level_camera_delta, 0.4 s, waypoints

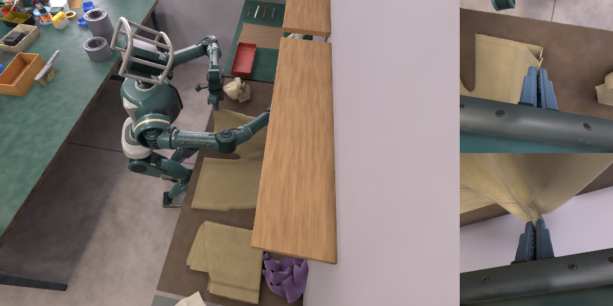R 349 1073 758, 67 72 -20, 28 0 96, 4. L -70 1000 899, -1 100 0, 29 0 96, 2. Base. Camera 1929, 0 85 53, 100 0 0

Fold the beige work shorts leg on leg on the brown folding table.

R500498498500501499496 L498493492500501500498 B500500500
